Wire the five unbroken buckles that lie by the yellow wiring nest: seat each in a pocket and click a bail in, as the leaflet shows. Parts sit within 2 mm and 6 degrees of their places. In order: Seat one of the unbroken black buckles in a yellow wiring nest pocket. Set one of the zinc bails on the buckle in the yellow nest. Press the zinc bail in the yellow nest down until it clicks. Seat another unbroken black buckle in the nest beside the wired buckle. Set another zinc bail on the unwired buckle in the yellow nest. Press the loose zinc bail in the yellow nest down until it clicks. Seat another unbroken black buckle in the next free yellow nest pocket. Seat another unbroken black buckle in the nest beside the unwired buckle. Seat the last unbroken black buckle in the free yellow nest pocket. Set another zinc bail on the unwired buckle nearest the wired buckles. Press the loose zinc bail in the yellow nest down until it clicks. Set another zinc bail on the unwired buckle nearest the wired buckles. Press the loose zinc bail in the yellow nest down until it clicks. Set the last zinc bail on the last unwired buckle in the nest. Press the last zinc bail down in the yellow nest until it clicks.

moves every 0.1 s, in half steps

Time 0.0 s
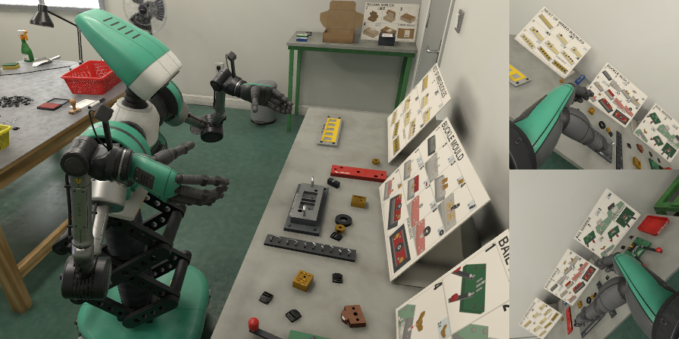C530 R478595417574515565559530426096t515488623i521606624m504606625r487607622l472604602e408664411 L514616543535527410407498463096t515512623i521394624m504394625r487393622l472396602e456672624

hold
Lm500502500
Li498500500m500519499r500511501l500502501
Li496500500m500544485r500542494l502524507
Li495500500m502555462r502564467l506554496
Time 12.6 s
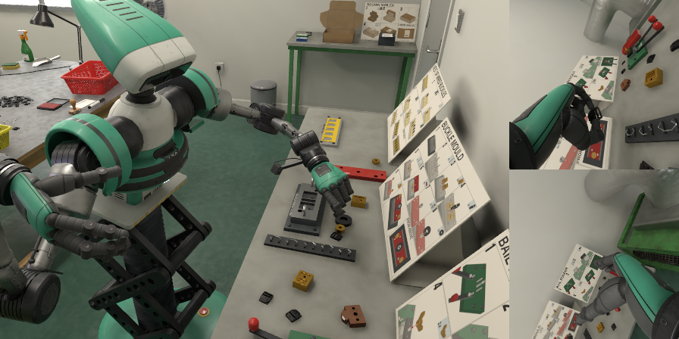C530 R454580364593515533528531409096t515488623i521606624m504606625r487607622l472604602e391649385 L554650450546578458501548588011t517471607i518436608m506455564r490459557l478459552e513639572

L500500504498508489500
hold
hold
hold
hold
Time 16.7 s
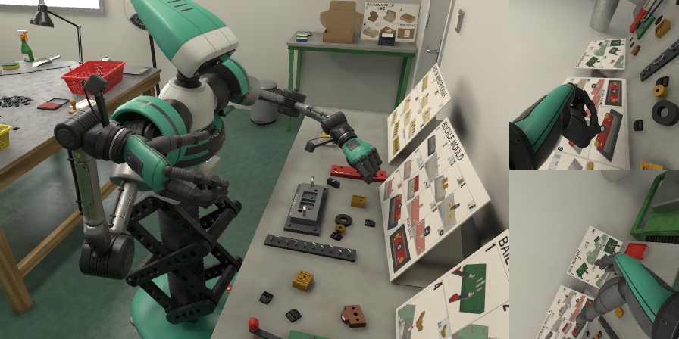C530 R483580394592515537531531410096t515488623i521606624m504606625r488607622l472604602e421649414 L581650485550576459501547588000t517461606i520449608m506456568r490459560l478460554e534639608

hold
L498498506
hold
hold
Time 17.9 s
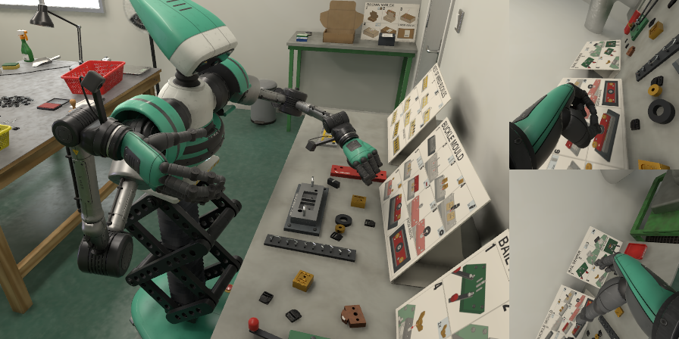C530 R483579396592515536531530410096t515488623i521606624m504606625r488607622l472604602e421649414 L581652485546580462503542591000t517462606i519447608m506456569r490459561l479460555e536637606

L513538475539522518500t499515500i498481500m500500506r500500504
L516548468544530524500i498484500m500500502l500502503
L517552463548536529500t500509500m500500502r500500502l500500502
L514550466544536528500t500504500m500500501r500500502l500500502
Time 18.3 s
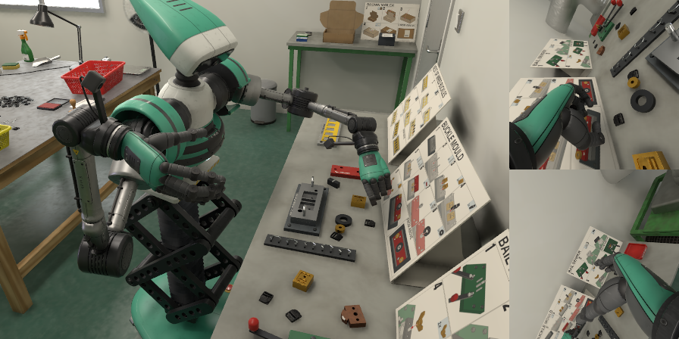C530 R483579396592515536531530410096t515488623i521606624m504606625r488607622l472604602e421649414 L583663479525595482519513597019t517477607i517429608m506457573r490459565l479461559e543631589

L511544469538532527500
L509532479526524522500r500501501
L506520487517514514500
L504510498508506505500
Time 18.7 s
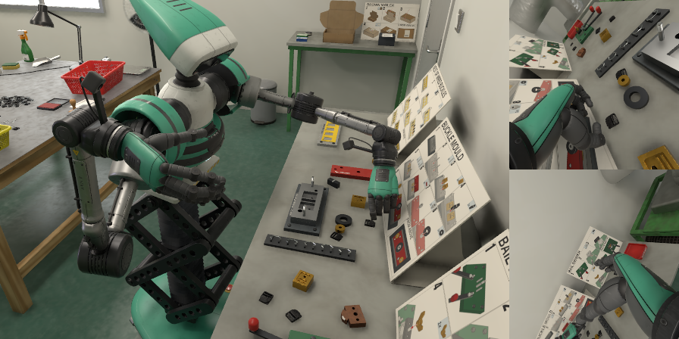C530 R483579396592515536531530410096t515488623i521606624m504606625r488607622l472604602e421649414 L584669475510599496533500594020t517477606i517428608m506456574r490460566l479461560e545628569

hold
hold
hold
hold
hold
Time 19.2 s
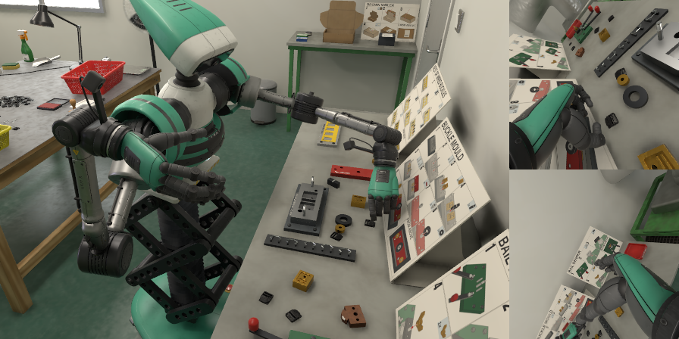C530 R483579396592515536531530410096t515488623i521606624m504606625r488607622l472604602e421649414 L585669475510599497533500594020t517477606i517428608m506456574r490460566l479461560e545628567

L499510502
L498522506
L498538511500502500500
L498548511
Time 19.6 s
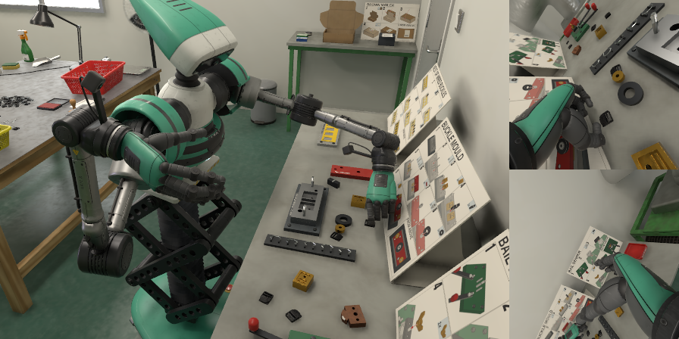C530 R483579396592515537531530410096t515488623i521606624m504606625r488607622l472604602e421649414 L584675477510599497534500594020t517477606i517428608m506456574r490460566l479461560e544630568

L499548509500502500500
L500540504
L499526502
L500514500
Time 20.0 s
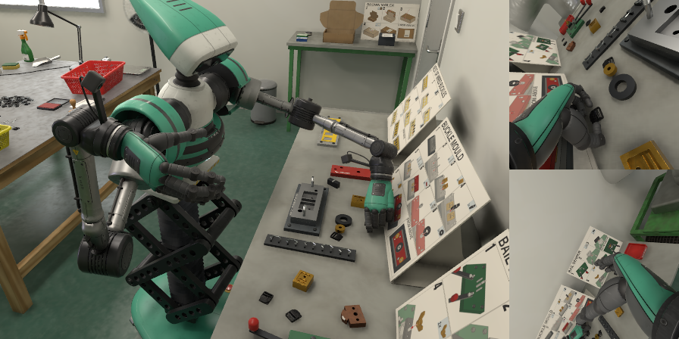C530 R483579396592515536531530410096t515488623i521606624m504606625r488607622l472604602e421649414 L584681477510599496535500594020t517477606i517429606m506456574r490460566l479461560e543633569

L499510502
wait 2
L499506502i499499502
L498504503
L496502502i499499503
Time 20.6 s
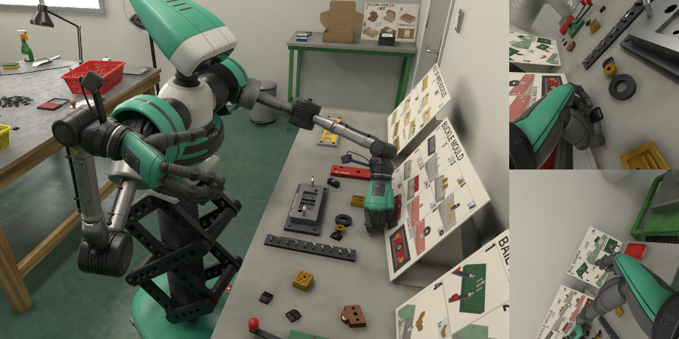C530 R483579396592515537531530410096t515488623i521606624m504606625r488607622l472604602e421649414 L584681477510599496534500594020t517478606i517429607m506456574r490460566l479461560e543634569

L496500502
hold
hold
hold
Lt501495500i501506500
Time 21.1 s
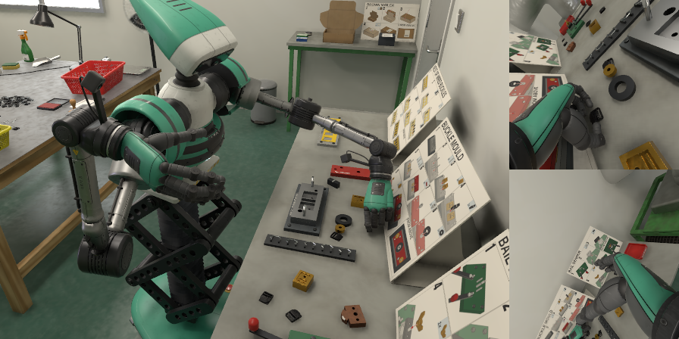C530 R483579396592515537531530410096t515488623i521606624m504606625r488607622l472604602e421649414 L584681478510599496534500594020t517478606i517429608m506456574r490460566l479461560e543634569

hold
hold
Lt500498500i501505500
Li501505500
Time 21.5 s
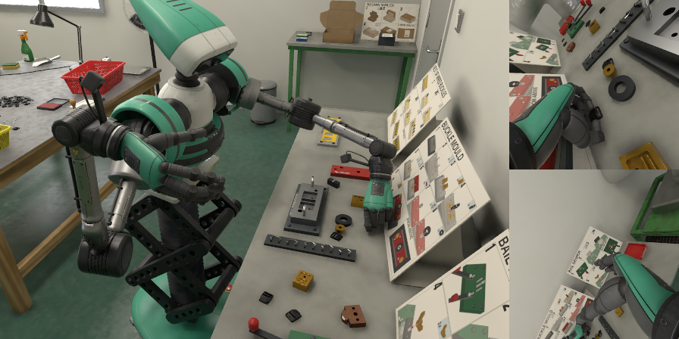C530 R483579396592515536531530410096t515488623i521606624m504606625r488607622l472604602e421649414 L584681477510599496535500594012t517473606i518436608m506456574r490460566l479461560e543634569

Lt500501500i500501500
Lt500500499i500501499m500500499r500500499l500500499
Lt500498498i500502498m500500497r500500497l501500497
L501500503
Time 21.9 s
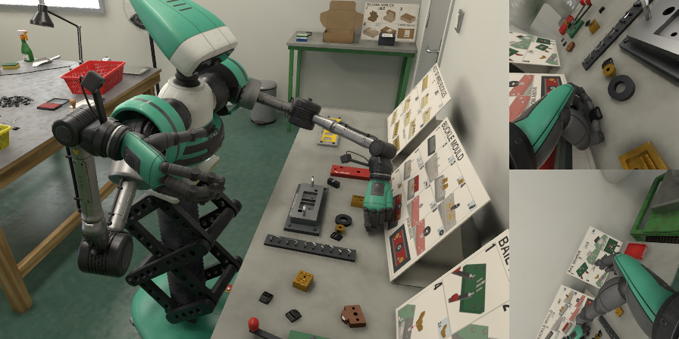C530 R483579396592515537531530410096t515488623i521606624m504606625r488607622l472604602e421649414 L584681478510599497535500594012t517473606i518436607m506456572r490460564l479461558e543634569

L501498503t500497499i500504499m500500497r500500497
L499490502m500500497r500500497l501500497
L499480502498502499500m500500497
L498466506494504494500m500500497r500500497
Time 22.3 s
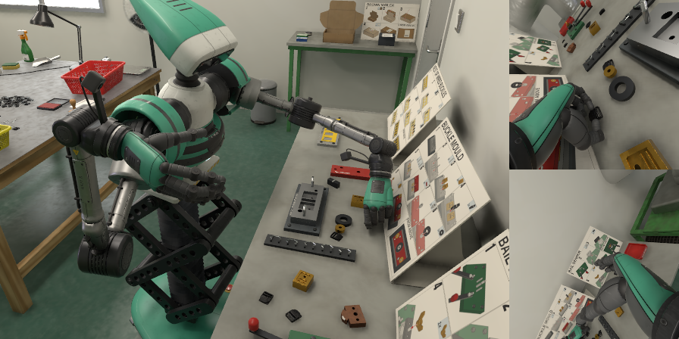C530 R483579396592515537531530410096t515488623i521606624m504606625r488607622l472604602e421649414 L584679478511599496535500594011t517472606i518436608m506456568r490460561l479461555e543633570

L496456514488506485500m500500497l500499498e506490547
L493444526482510479500
L489436536478514472500t500498499m500499498r500499498
L488434540477518466500
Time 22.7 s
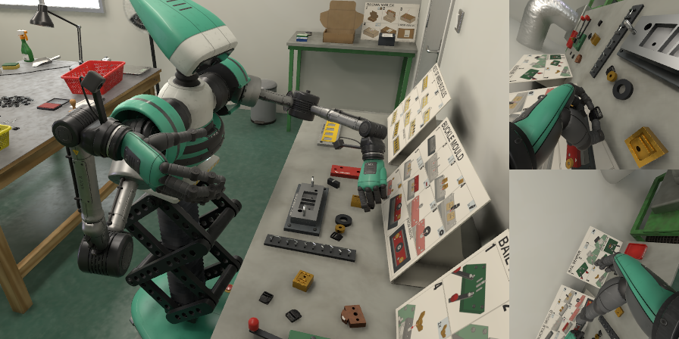C530 R483579396592515537531530410096t515488623i521606624m504606625r488607622l472604602e421649414 L582667483527595482543505590011t518472606i518436608m506456565r490460559l479460553e544632583

L488434540476518463500m500499499r500499499l500499499
L490436538478516464500
L491440537480514468500r499499499
L492452531484512473500
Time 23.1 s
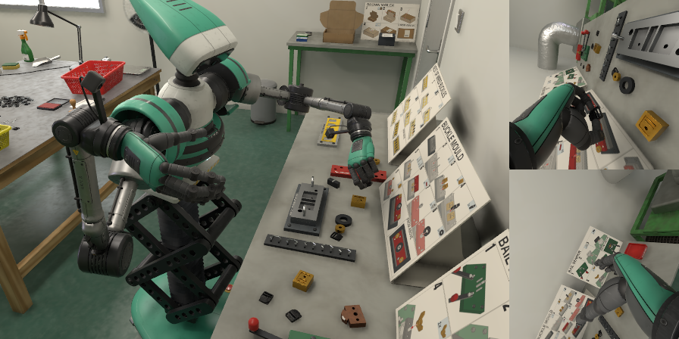C530 R483579396592515537531530410096t515488623i521606624m504606625r488607622l472604602e421649414 L581655490545583466553506585011t518472607i518436608m506455565r490459558l479459552e541631599

L494468520490508482500
L498482511495504490500
L500492504498502496500
hold
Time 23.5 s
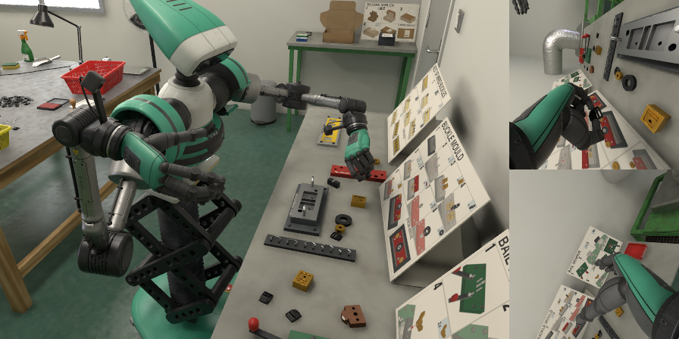C530 R483579396592515537531530410096t515488623i521606624m504606625r488607622l472604602e421649414 L581650492551576460557505582011t518472607i518436608m506455565r490459558l479459552e539631604

hold
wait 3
B500505504
B499513510
L502500504 B498522517
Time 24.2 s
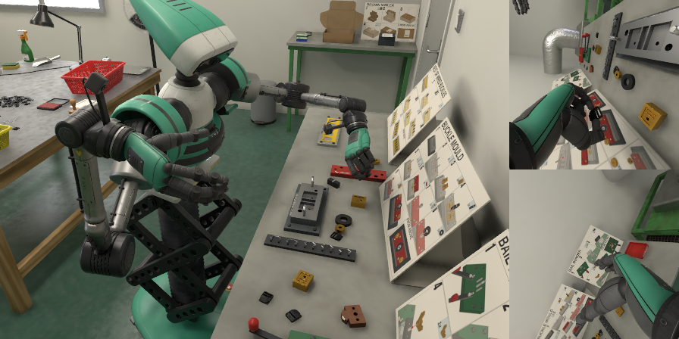C530 R485580397591515538532531410096t515488623i521606624m504606625r488607622l472604602e423649416 L582650495551577461556505583011t518472607i518436608m506455565r490459558l479459552e539631607

B497531524
B497540532
B496547538
B495553542
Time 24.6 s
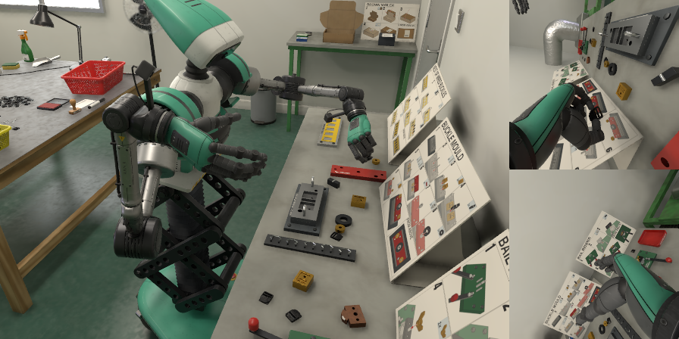C530 R501579417588515545540530413096t515488623i521606624m504606625r488607622l472604602e437649430 L589650523554576465549505587011t518472607i518436608m506455565r490459558l479459552e536631630

B494558546
B493562549
B493564551
B493564551
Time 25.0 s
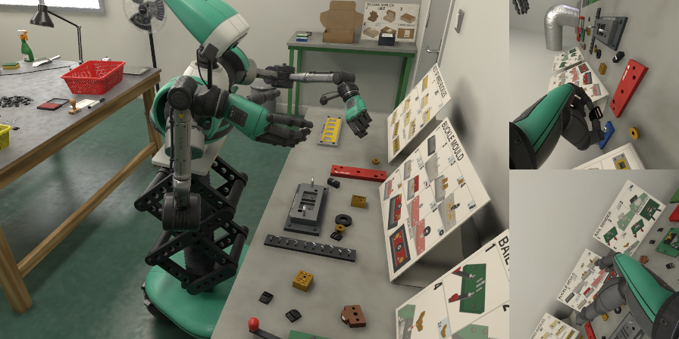C530 R523579451581515557551530420096t515488623i521606624m504606625r488607622l472604602e458649454 L595650568558576473536505593011t518472607i518436608m506455565r490459558l479459552e529631667

B494563551
B494561549
B494557546
B494552541
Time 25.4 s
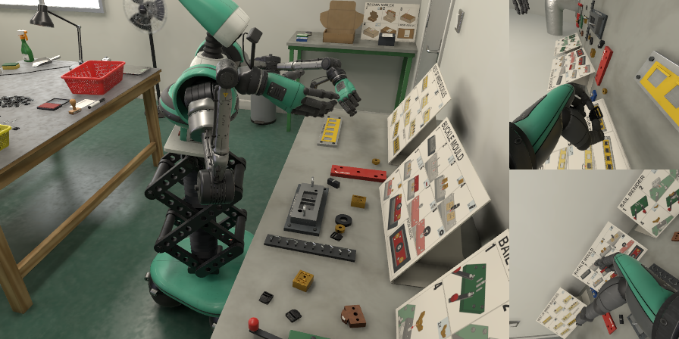C530 R540579488572515568562530427096t515488623i521606624m504606625r488607622l472604602e475649482 L596650614562576481523506597011t518472607i518436608m506455565r490459558l479459552e516631702

B496546536
B497538530
B498529524
B498521517
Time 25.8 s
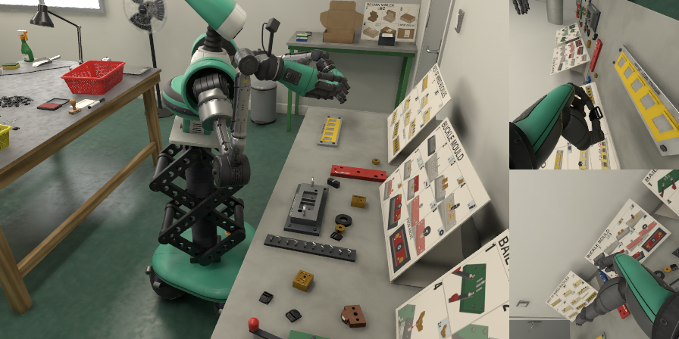C530 R548579513566515574568530433096t515488623i521606624m504606625r488607622l472604602e484649501 L592650644563576487514506599011t518472607i518436608m506455565r490459558l479459552e505631724

B499511509
hold
hold
hold
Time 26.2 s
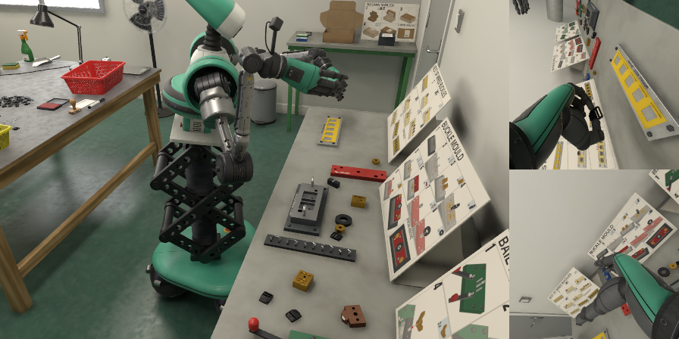C530 R549579517564515575569530434096t515488623i521606624m504606625r488607622l472604602e486649504 L591650648563576488512505599011t518472607i518436608m506455565r490459558l479459552e502631727

hold
hold
hold
hold
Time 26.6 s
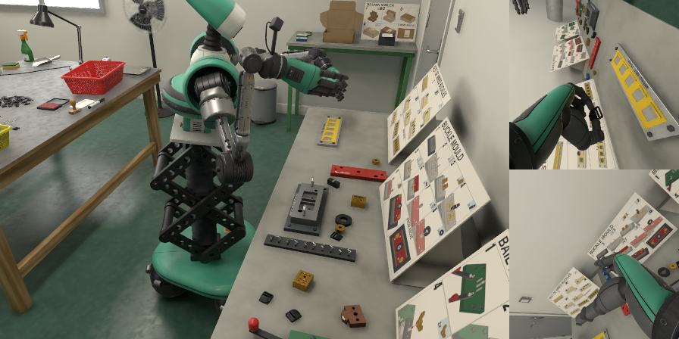C530 R549579517564515575569530434096t515488623i521606624m504606625r488607622l472604602e486649504 L591650648563576488512505599011t518472607i518436608m506455565r490459558l479459552e502631727

hold
hold
hold
L498506503501502506500
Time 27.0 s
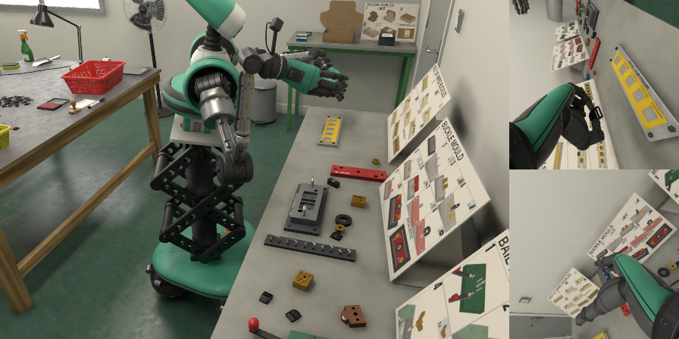C530 R549579517564515575569530434096t515488623i521606624m504606625r488607622l472604602e486649504 L591650648563576488512505599011t518472607i518436608m506455565r490459558l479459552e502631727

L497514505504504512500
L495530508508506524500
L494544510512508536500
L493556515514510545500
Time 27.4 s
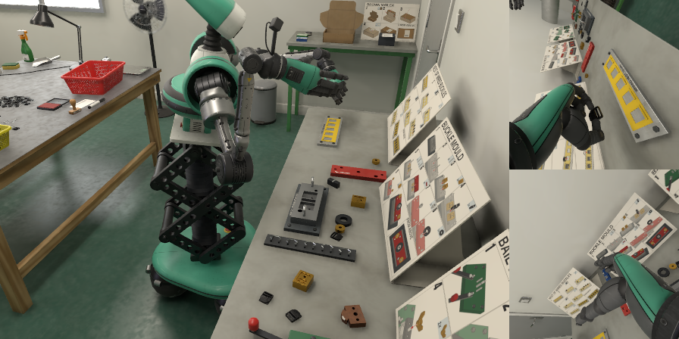C530 R549579517564515575569530434096t515488623i521606624m504606625r488607622l472604602e486649504 L590656650550586490516502599011t518472607i518436608m506455565r490459558l479459552e506631724

L492560516515512547500
L490558515513512546500
L491552513511512543500
L494538510508510531500
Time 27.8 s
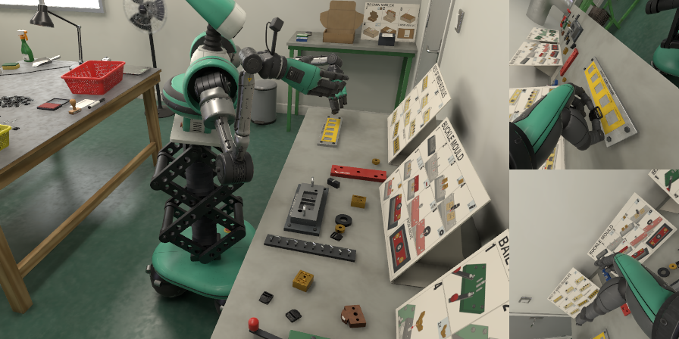C530 R549579517564515575569530434096t515488623i521606624m504606625r488607622l472604602e486649504 L587669653519598495524500597011t518472607i518436608m506455565r490459558l479459552e514631715

L496522507506506520500
L498510503
hold
hold
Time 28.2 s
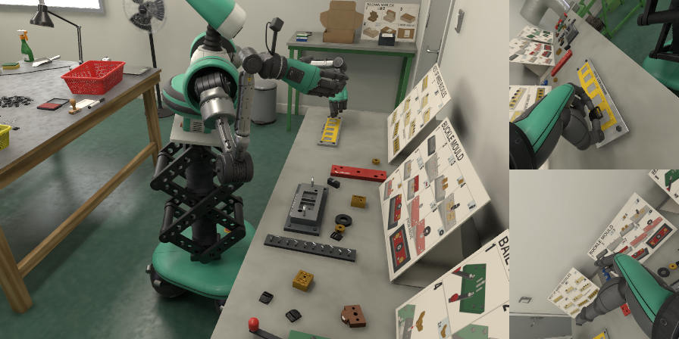C530 R549579517564515575569530434096t515488623i521606624m504606625r488607622l472604602e486649504 L586672654510599497527500596011t518472607i518436608m506455565r490459558l479459552e517631711

hold
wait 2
Lt498498498r500499500
L499500502
hold
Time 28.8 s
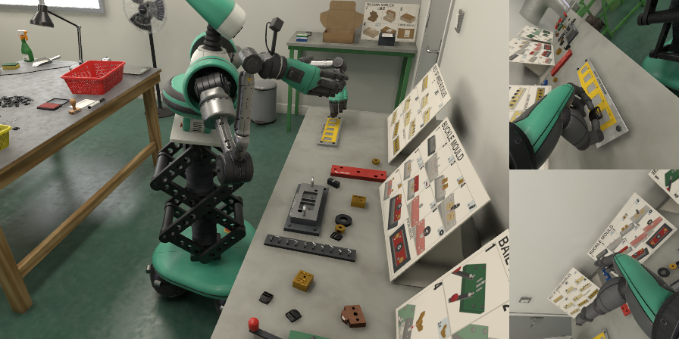C530 R549579517564515575569530434096t515488623i521606624m504606625r488607622l472604602e486649504 L586672654510599497527500596011t517471606i518436608m506455565r490458558l479459552e516631712

hold
hold
L500506500
L501516503
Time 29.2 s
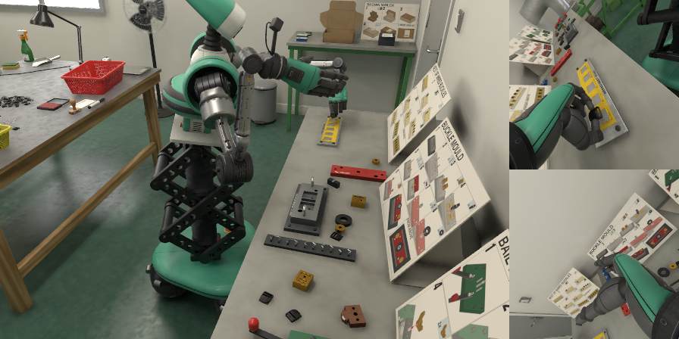C530 R549579517564515575569530434096t515488623i521606624m504606625r488607622l472604602e486649504 L586673654510599497527500596011t516471606i517436608m506455565r490458558l479459552e516631712

L501522503500498500500
L499524502
L499518502
L497510501
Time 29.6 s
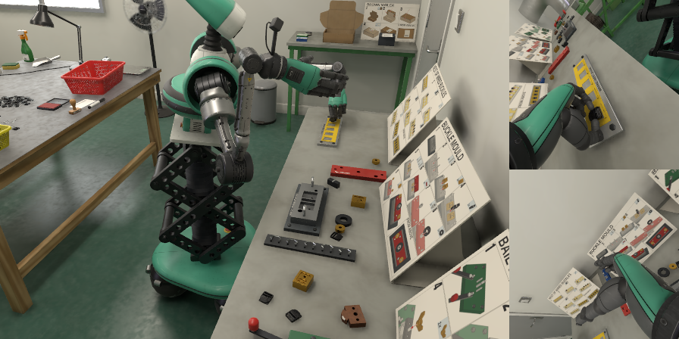C530 R549579517564515575569530434096t515488623i521606624m504606625r488607622l472604602e486649504 L586677655510599497526500597011t516471606i517436608m506455565r490458558l479459552e516633711

L497504501
L497502501
hold
Lt501499499i501505498
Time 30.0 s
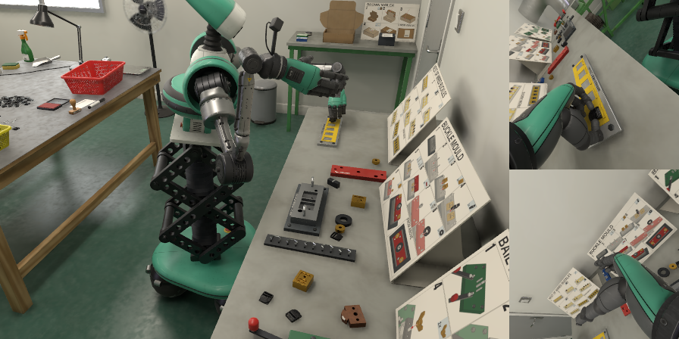C530 R549579517564515575569530434096t515488623i521606624m504606625r488607622l472604602e486649504 L586678655510599497526500597011t516471606i517436608m506455565r490458558l479459552e515633712

hold
hold
Lt500499499i501503499
Lt499500500i499500500
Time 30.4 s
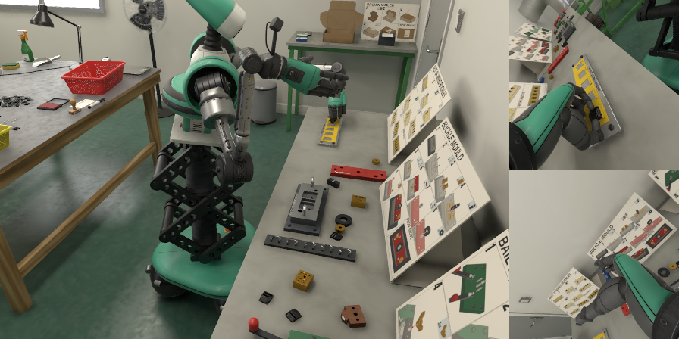C530 R549579517564515575569530434096t515488623i521606624m504606625r488607622l472604602e486649504 L586678655510599497526500597011t517472606i518436608m506455565r490458558l479459552e515633712

Lt499501500i499499500
Lt499502500i499498500
Li500498500
hold
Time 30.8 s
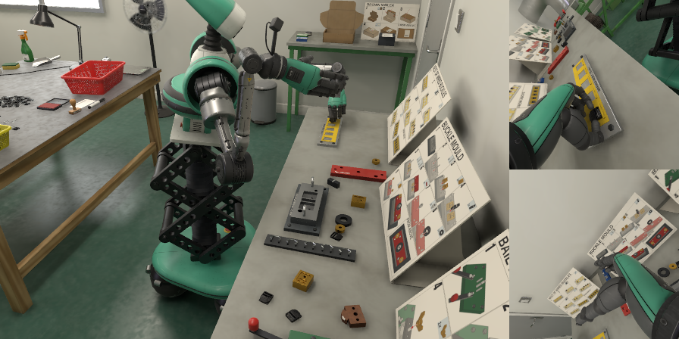C530 R549579517564515575569530434096t515488623i521606624m504606625r488607622l472604602e486649504 L586678655510599497526500597015t516474606i517433608m506455565r490458558l479459552e515633712

Lt501500500m500501503r500501502l500501502
Lm500501504
L501500498
L499500497r500500502l500500502
L498500496
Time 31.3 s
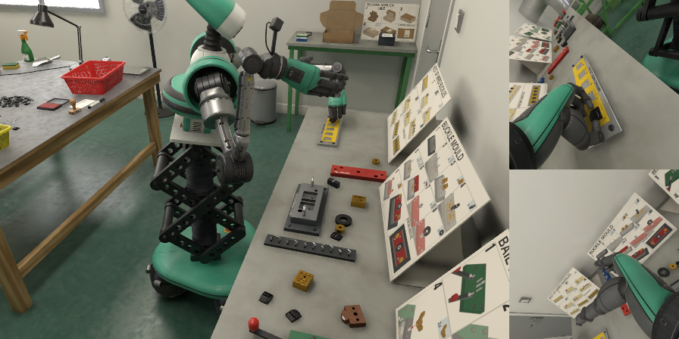C530 R549579517564515575569530434096t515488623i521606624m504606625r488607622l472604602e486649504 L586678654510599497526500597014t517473606i517433608m506456569r490459560l478460554e515633712

L498500496
Li500499500l501500500
hold
L500498500
L501494503
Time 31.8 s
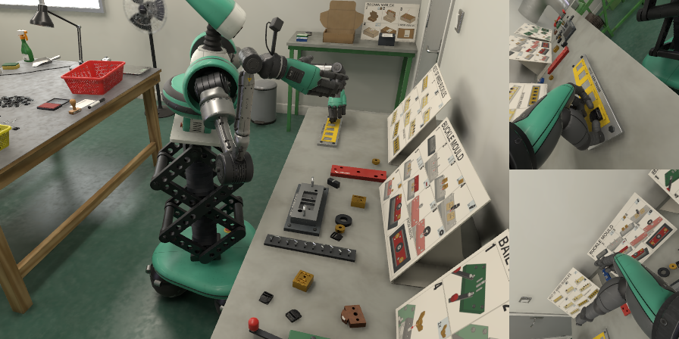C530 R549579517564515575569530434096t515488623i521606624m504606625r488607622l472604602e486649504 L586678654510599497526500597014t517473606i517433608m506456569r490459561l479460555e515633712

L501486503
L501480503m500500502r500500501l500501501e502486504
L499476502m500500503r500500502l500500502
L501478503m500500504r500501503l500500502
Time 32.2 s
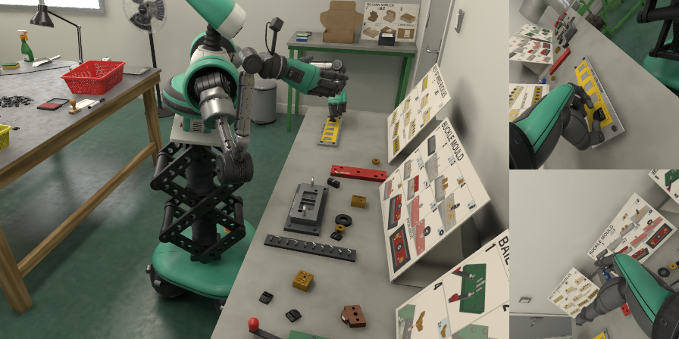C530 R549579517564515575569530434096t515488623i521606624m504606625r488607622l472604602e486649504 L586674654510599497526500597014t517473606i517432608m506456570r490459562l478460556e516631712

L499484502i500501500m500500503r500501503l500500502
Lm500500502r500500502l500500502
Lr500500502
Lm500500501
Ll501501501
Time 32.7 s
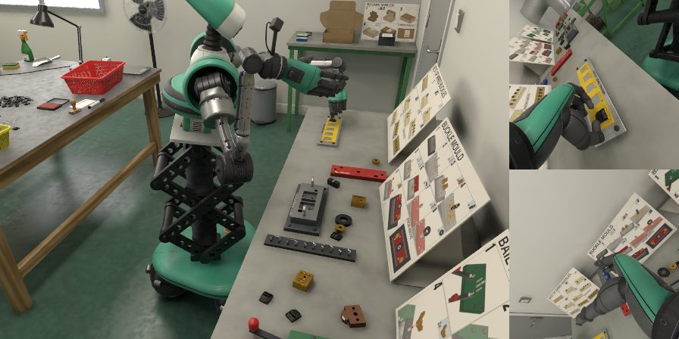C530 R549579517564515575569530434096t515488623i521606624m504606625r488607622l472604602e486649504 L586672655510599497526500597014t517473606i517433608m506456574r490460566l478460559e516631713

Rm500499500
Ri498500500m500485500r500492501l500498501
Ri496500500m500453485r500462496l502480507
Ri495500500m501445465r502437471l505448498
Rm502458453r502446450l507438471
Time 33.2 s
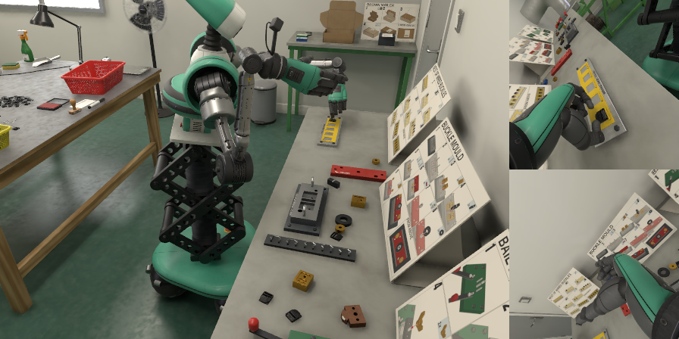C530 R549579517564515575569530434081t515488623i517606624m504562611r487567616l474581609e486649504 L586672655510599497526500597014t517473606i517433608m506456574r490460566l479461560e516631713

Ri498500500m502482464r502473451l505458452
Rr501495472
Rl500500484
Rl501500498
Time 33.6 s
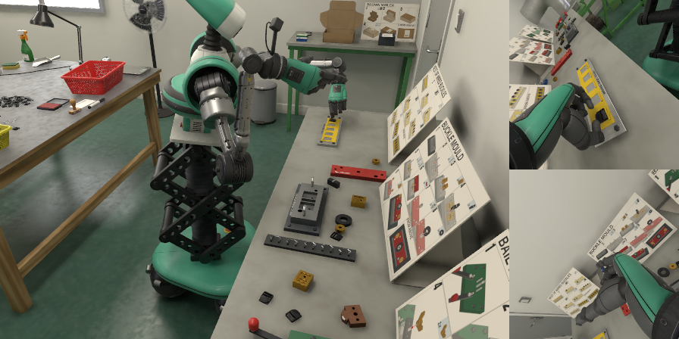C530 R549579517564515575569530434072t515488623i516606624m506544575r490540567l478538562e486649504 L586672655510599497526500597014t517473606i517433608m506456574r490460566l479461560e516631713

Rt500505501i500495501m500500499r500500499l501501497 L500496500
Rt500511501i500489501 L500492500
Rt500512501i500489501 L499484502
Rt500511500i500488496 L497474505499496497500
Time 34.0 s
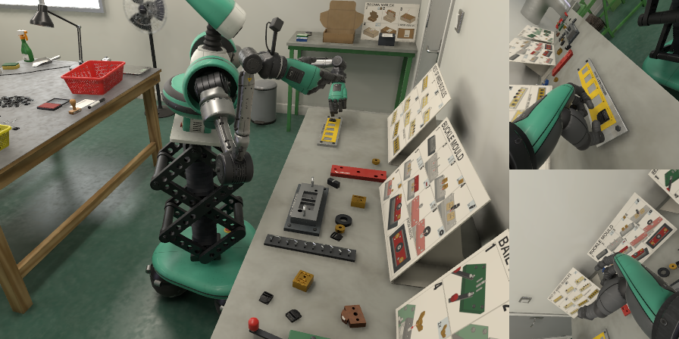C530 R549579517564515575569530434055t515499624i516594625m506544574r490540566l479539559e486649504 L586670655510599497526500597014t517473606i517433608m506456574r490460566l479461560e516630713

Rt500510494i500486487 L494462517499490487500
Rt500512487i500486483 L487452532496480476500
Rt501511483i501489487 L476444549494470468500
Rt501509487i501490494 L466440564490460460500
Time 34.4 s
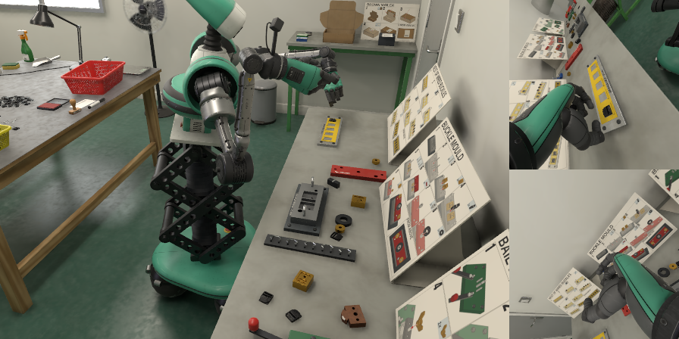C530 R549579517564515575569530434031t516514610i516576608m506544574r490540566l479539559e486649504 L583660662529596498509499600014t517473606i517433608m506456574r490460566l479461560e507629724

Rt501511494i501490499 L461446575488454459500e374474600
Rt500511498i501488500 L459462583485448464500
Rt501512499i501489500 L458478587482444472500
Ri501495500 L457492593482442476500
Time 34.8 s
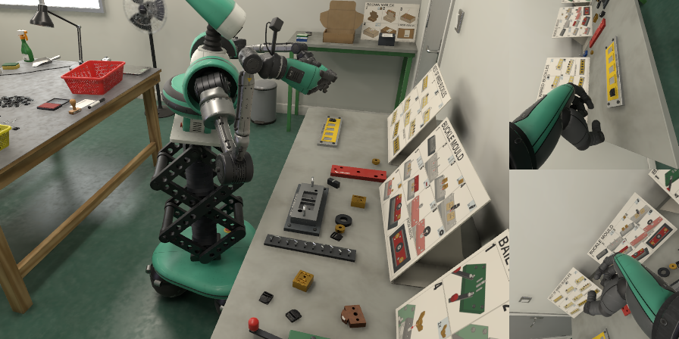C530 R549579517564515575569530434011t517527606i518563608m506544574r490540566l479539559e486649504 L575652680551586504472512595014t517473606i517433608m506456574r490460566l479461560e479622742

Rt501505500i501496500 L456498598481442481500
Rt500505500i500498500 L456500598480444483500
Rt500498499i501494498m500500499r500501499 L460498596478446486500
Rt500498500i500499500m500500501r500501500 L462496589477448492500
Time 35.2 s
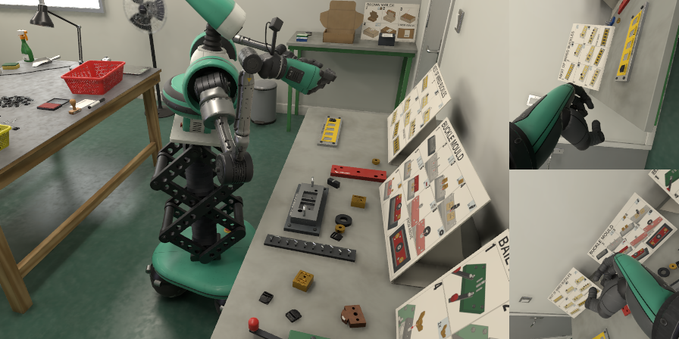C530 R549579517564515575569530434006t517530606i519559607m506544574r490540566l479539559e486649504 L567652700557581513440530574014t517473606i517433608m506456574r490460566l479461560e453606747

Rt500502500m500500501 L464492586476448497500
Rt501506498i501496498m500500499r500500499l500500499 L465490584477448502500e433476486
Rt500501500i500501500m500500499r500499500l500499500 L466490585478448505500e438496486
Rt500501500m499500500 L466492585478448505500
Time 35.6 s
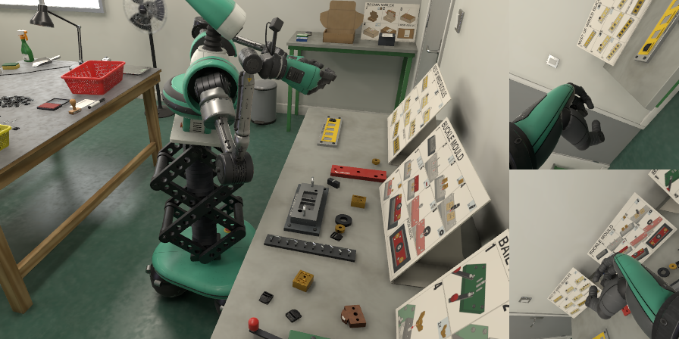C530 R549579517564515575569530434003t518533605i519558607m506544573r490540566l479539559e486649504 L559651717550585519418539542014t517473606i517433608m506456574r490460566l479461560e439599744

Rm500500501r500500501l500500501 L466492585481448504500
L468492584482448503500
L468492579484450502500
L471492571486452503500
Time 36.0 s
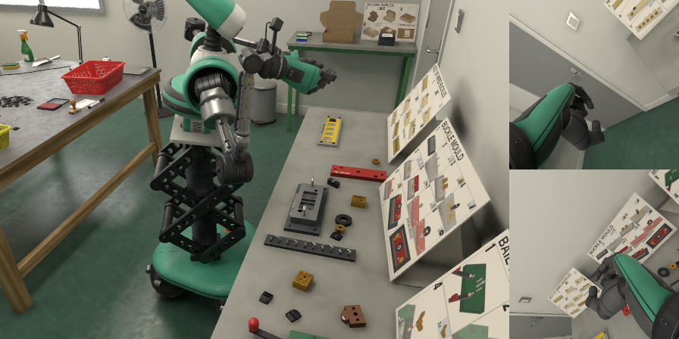C530 R549579517564515575569530434003t518534606i519560608m506544574r490540566l479539560e486649504 L552649734540588524409540505014t517473606i517433608m506456574r490460566l479461560e430599741

L477494559489462502500
L484496540494474501500
L492498523497486501500
L496498509500494500500
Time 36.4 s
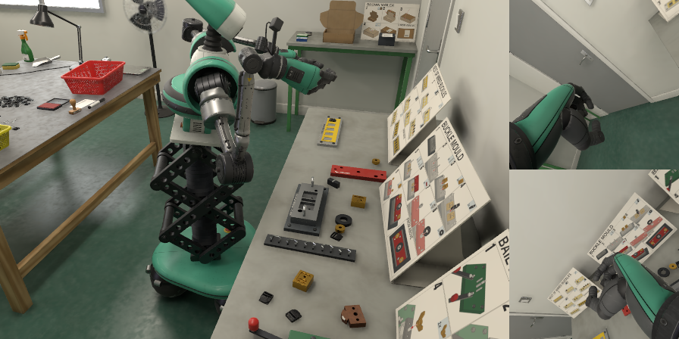C530 R549579517564515575569530434003t518534606i519560608m506544574r490540566l479539560e486649504 L549649742536590526409540488014t517473606i517433608m506456574r490460566l479461560e427600739

hold
hold
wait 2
R501498506496498500500
R505496515491494499500
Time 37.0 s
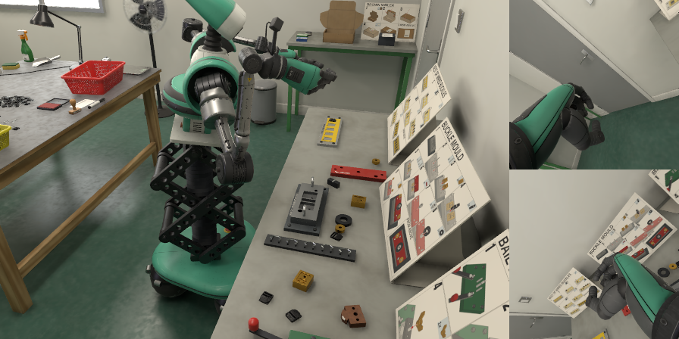C530 R549579517564516575569530434003t518534606i519560608m506544574r490540566l479539560e486648504 L549649742536590526409540488014t517473606i517433608m506456574r490460566l479461560e427600739

R510494525484488499500e508488495
R513494535477482499500e515482495
R515494543469478497500e514478493
R517496551463474495500e514474490
